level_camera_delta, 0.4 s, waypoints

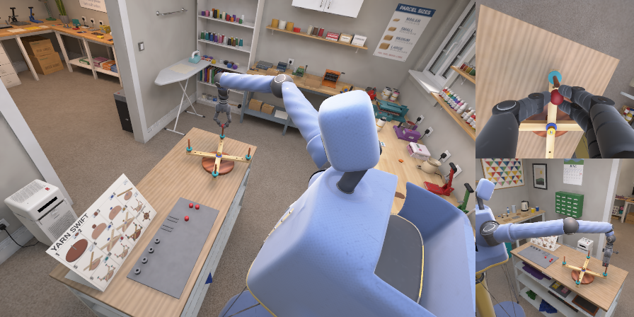R 0 868 1383, 6 100 0, 100 -6 -6, 11, tips 0 -17 176, 15 16 177, -15 17 178. Base. Camera 1093, 8 65 76, 99 -13 0

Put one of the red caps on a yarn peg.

R502506516500500500489t500527487i500476489m500476490 B500500500
